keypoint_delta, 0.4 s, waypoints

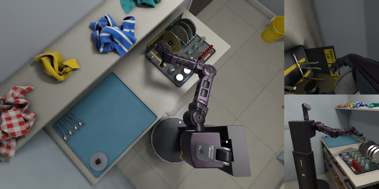R 145 1129 587, 34 82 45, -77 -3 63, 49, tips 13 9 104, 20 71 106, 6 70 105, -9 34 56, -18 33 50. Base. Camera 1290, 0 98 21, 100 0 0

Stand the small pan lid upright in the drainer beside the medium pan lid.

R418464411451527491450518473t500500500i500499499m500500500r500500500l500500500 B500500500
